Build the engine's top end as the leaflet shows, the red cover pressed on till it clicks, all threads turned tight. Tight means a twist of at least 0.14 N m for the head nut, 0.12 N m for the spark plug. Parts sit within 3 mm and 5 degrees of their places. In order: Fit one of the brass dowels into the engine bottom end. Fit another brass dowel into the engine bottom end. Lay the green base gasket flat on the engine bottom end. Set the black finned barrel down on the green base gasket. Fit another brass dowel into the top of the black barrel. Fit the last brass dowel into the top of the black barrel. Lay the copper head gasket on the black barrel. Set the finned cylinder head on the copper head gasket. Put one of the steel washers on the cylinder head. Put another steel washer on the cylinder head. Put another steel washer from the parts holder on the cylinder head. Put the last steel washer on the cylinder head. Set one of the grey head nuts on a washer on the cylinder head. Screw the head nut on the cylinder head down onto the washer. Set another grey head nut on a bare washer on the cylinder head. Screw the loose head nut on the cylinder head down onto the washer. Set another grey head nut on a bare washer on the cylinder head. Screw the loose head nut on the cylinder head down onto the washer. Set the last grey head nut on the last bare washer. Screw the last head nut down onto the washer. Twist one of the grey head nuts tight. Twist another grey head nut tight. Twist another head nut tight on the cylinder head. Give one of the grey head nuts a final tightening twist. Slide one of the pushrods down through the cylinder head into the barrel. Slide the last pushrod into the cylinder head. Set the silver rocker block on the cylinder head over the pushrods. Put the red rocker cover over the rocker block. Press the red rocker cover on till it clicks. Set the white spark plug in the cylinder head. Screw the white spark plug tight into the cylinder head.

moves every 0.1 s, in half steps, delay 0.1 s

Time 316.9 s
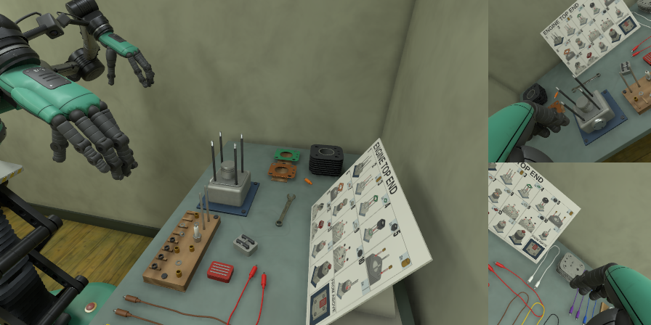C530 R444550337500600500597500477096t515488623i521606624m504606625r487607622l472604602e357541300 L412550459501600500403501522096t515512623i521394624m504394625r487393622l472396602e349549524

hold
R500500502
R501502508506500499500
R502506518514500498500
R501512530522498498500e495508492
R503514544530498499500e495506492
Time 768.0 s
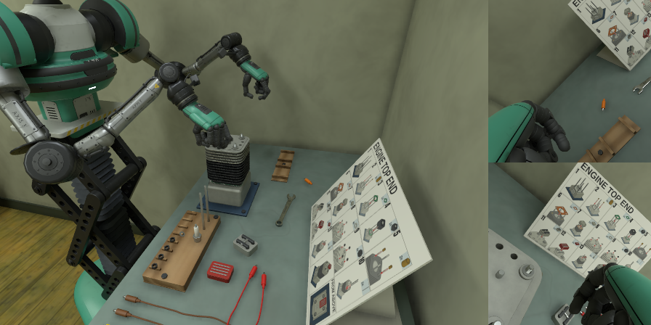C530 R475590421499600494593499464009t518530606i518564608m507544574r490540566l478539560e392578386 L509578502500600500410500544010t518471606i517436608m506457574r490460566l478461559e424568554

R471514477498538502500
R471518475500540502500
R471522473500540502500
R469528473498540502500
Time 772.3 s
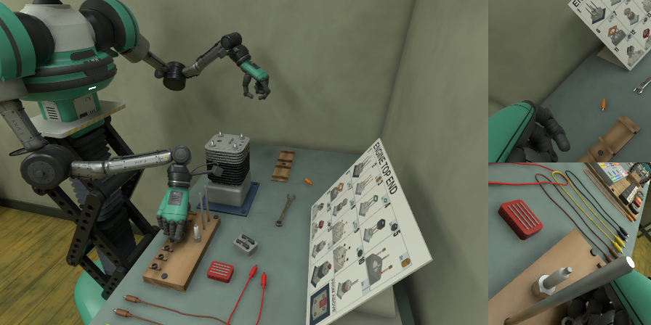C530 R453641392492600500494499400003t518533606i518559608m507544572r490540564l479539557e375589402 L509578502500600500410500544010t518471606i517436608m506457574r490460566l478461559e424568554

Rm500500497r500500497l500501498
Rr500501498
Rm500500498
Rr500501499l500500499
hold
R500496500
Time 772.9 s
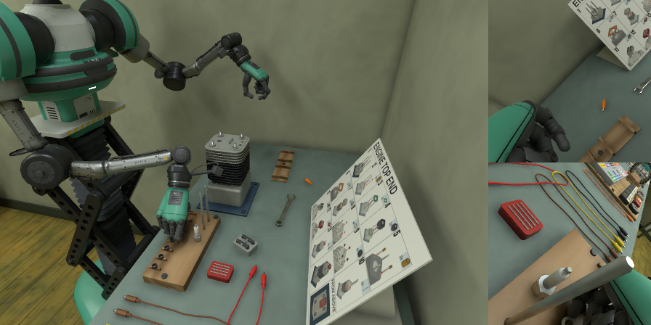C530 R453641392492600500494499400003t518533606i518559608m507544569r490541561l479540555e375589402 L509578502500600500410500544010t518471606i517436608m506457574r490460566l478461559e424568554

R502494500
R504494500t500501500i500497499
R504494498
R506494497500502496500
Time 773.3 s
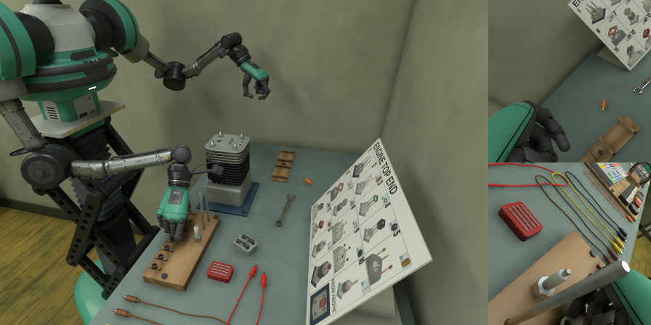C530 R454640392492600500494499400003t518533606i518559608m507544569r490541561l479540555e375589402 L509578502500600500410500544010t518471606i517436608m506457574r490460566l478461559e424568554

R510496497499504492500t500502499
R512498497499506490500
R510498497499504490500
R510502497
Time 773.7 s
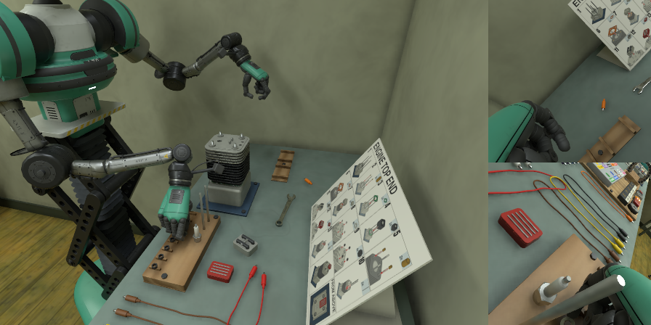C530 R456639391497600499492499400003t518533607i518558608m507544568r490541561l479540555e375589402 L509578502500600500410500544010t518471606i517436608m506457574r490460566l478461559e424568554

R508506497500502498500
R506508499
R502506500
R500504500m500500499
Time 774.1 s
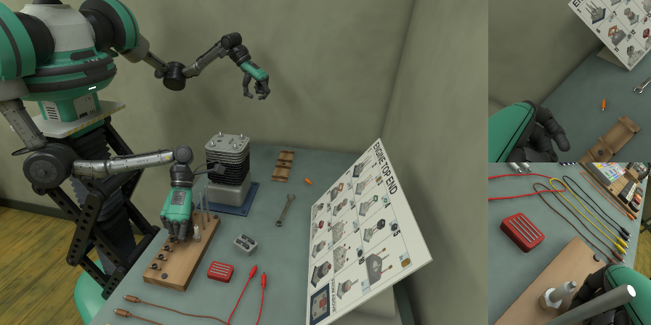C530 R457641391499600499490499400003t518533607i518558608m507544568r490541561l479540555e376589402 L509578502500600500410500544010t518471606i517436608m506457574r490460566l478461559e424568554

hold
Rt500502498
Rr499500499
hold
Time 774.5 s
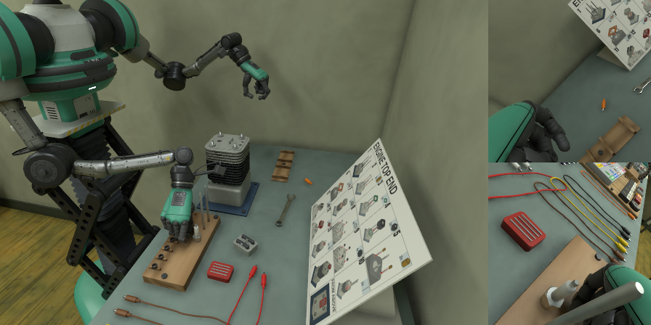C530 R457641391499600499490499400003t518533607i518558608m507544568r490541561l479540555e376589402 L509578502500600500410500544010t518471606i517436608m506457574r490460566l478461559e424568554

R500502500m500500499l500501499
R500506500i501496499
R500506500t500502499r500501499
R500506500
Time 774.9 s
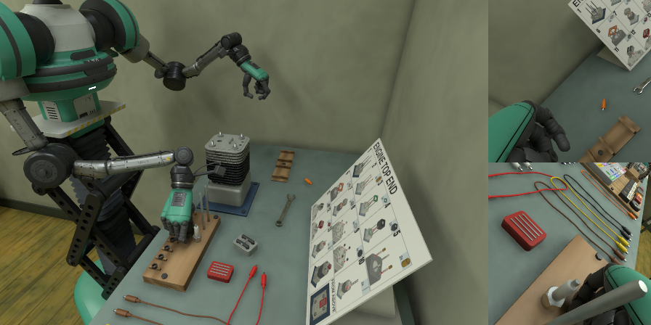C530 R458642391500600499490499400002t518534606i518559608m507544567r490541560l478541554e376589403 L509578502500600500410500544010t518471606i517436608m506457574r490460566l478461559e424568554

R500500500m500501499l501500499
Rr500500499
Rt500503498
Ri500497498
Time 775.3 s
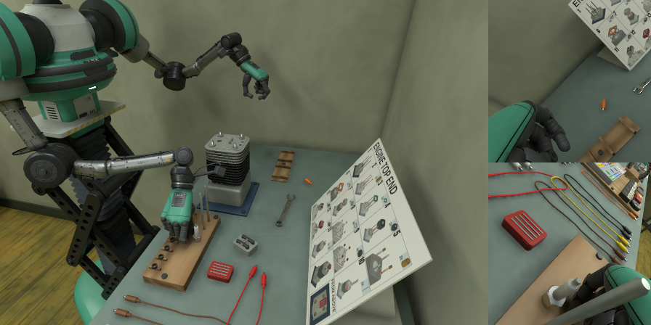C530 R458642391500600499490499400003t518533606i519558608m507544566r490542559l479541553e376589403 L509578502500600500410500544010t518471606i517436608m506457574r490460566l478461559e424568554

hold
hold
hold
hold
R500502498
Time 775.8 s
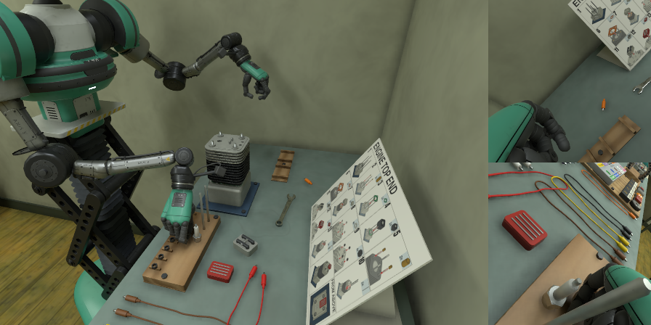C530 R458642391500600499490499400003t518534606i518558608m507545566r490542559l479541553e376589403 L509578502500600500410500544010t518471606i517436608m506457574r490460566l478461559e424568554

hold
Ri501496498m500500499r500501499l500500499
hold
hold
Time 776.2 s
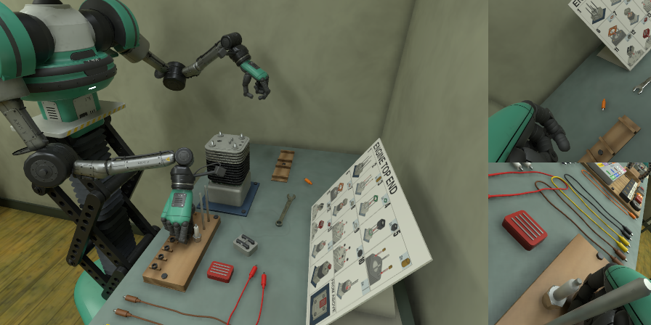C530 R458642391500600499490499400003t517534606i518558608m507545566r490542558l479541553e376589403 L509578503500600500410500544010t518471606i517436608m506457574r490460566l478461559e424568554

hold
R500490500
R498476502500498500500
R493456511500490500500
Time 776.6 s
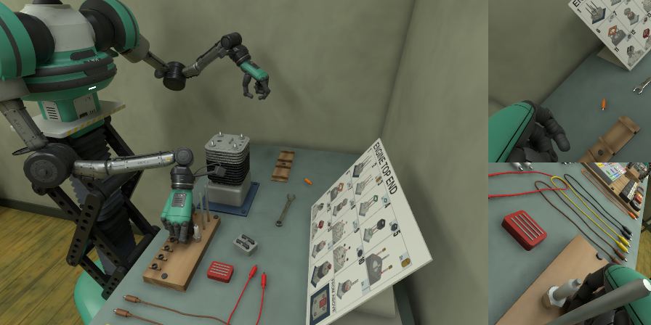C530 R457641391499600499490499400003t518533606i519558608m507545565r490542558l478541552e376589403 L509578503500600500410500544010t518471606i517436608m506457574r490460566l478461559e424568554

R488438521500480500500
R481424532500470500500
R480418538500464500500
R481420542500462500500
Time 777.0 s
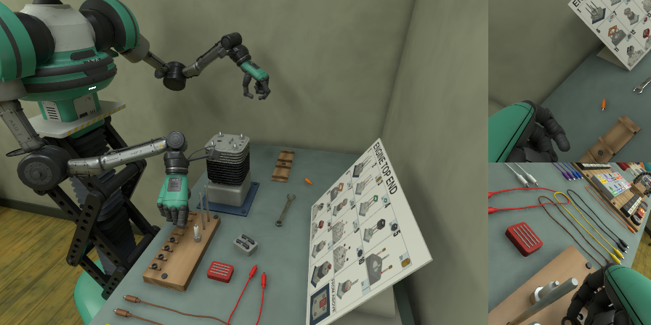C530 R455629395500600499503499400003t518533606i519558608m507545565r490542558l478541552e372590401 L509578502500600500410500544010t518471606i517436608m506457574r490460566l478461559e424568554

R487422544500462500500e491498477
R493428547500462500500e504496479
R499430546500462500500
R507434549500462500500
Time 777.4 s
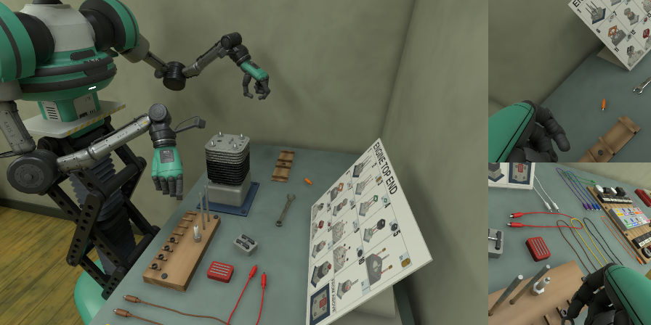C530 R452613404500600499531499405003t518533606i519558608m507545565r490542558l478541552e370590396 L509578502500600500410500544010t518471606i517436608m506457574r490460566l478461559e424568554

R514438553500462502500
R525444560502462500500
R533448565502462500500
R544454570500462500500
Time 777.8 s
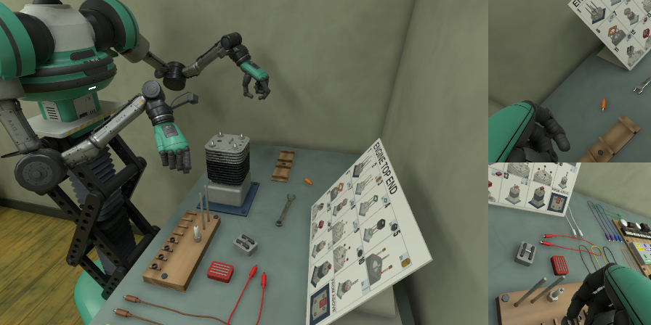C530 R455600415500600499555499417003t518533606i519558608m507545565r490542558l478541552e375588396 L509578502500600500410500544010t518471606i517436608m506457574r490460566l478461559e424568554

R552458573500464500500
R552466569500466500500e557478524
R547472559502472500500e548478519
R533484543502480500500
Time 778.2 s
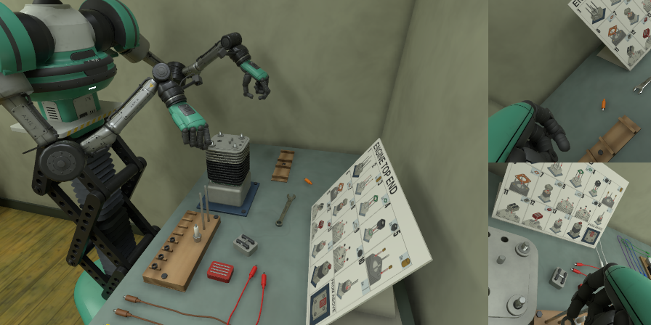C530 R466592430500600499575499434003t518533606i519558608m507545565r490542558l478541552e387584402 L509578502500600500410500544010t518471606i517436608m506457574r490460566l478461559e424568554

R521494526502488498500
R509500511500494498500
hold
hold
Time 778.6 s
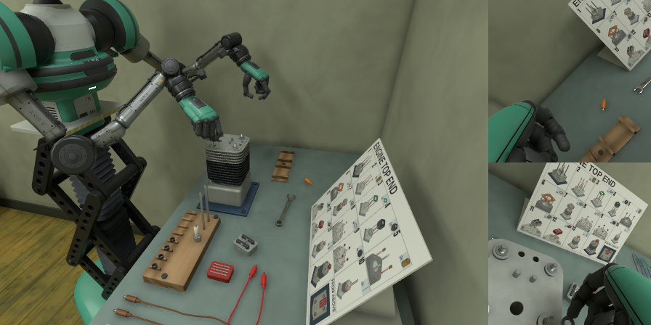C530 R471590436500600499582499442003t518534606i519558608m507545565r490542558l478541552e392582404 L509578502500600500410500544010t518471606i517436608m506457574r490460566l478461559e424568554

hold
R502502504506500497500
R505502510510500497500
R505502511510500497500
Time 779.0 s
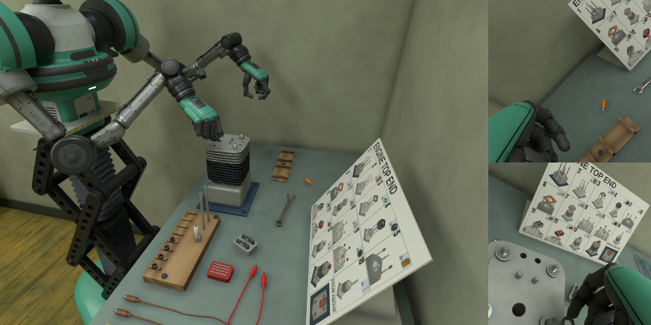C530 R471590437501600502582500442003t518534606i519558608m507545565r490542558l478541552e392582404 L509578502500600500410500544010t518471606i517436608m506457574r490460566l478461559e424568554

R505502511510500495500
R505506510510500495500
R505508508508500497500
R502508504
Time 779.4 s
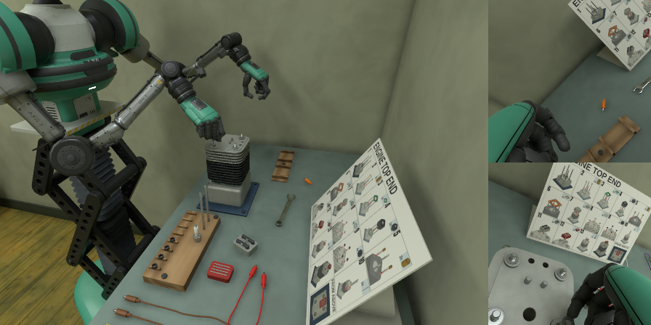C530 R473591439504600508582501442003t518534606i519558608m507545565r490542558l478541552e390583405 L509578502500600500410500544010t518471606i517436608m506457574r490460566l478461559e424568554

hold
R500502498
R500502498
R500502498
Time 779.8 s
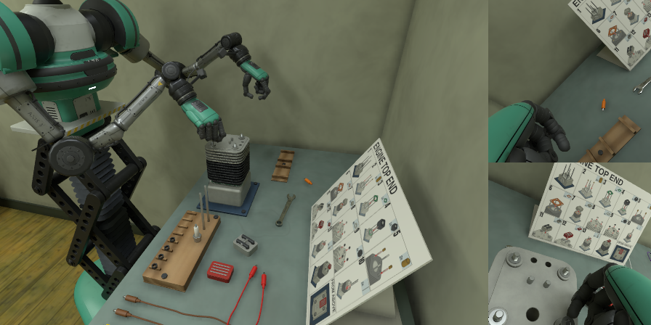C530 R473592440504599509582502442003t518534606i519558608m507545565r490542558l478541552e389583405 L509578502500600500410500544010t518471606i517436608m506457574r490460566l478461559e424568554

R500502498
R500502498
R500502498
R500502500
